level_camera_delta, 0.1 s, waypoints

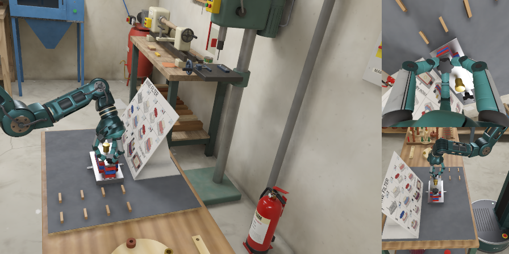R -200 635 969, 0 100 0, -80 0 60, 28, tips 0 -22 152, 19 11 152, -19 11 152. Base. Camera 757, 6 44 89, 99 -14 0

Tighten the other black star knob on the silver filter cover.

R499499500500522500485t500530483i466480475m533480474 B500500500
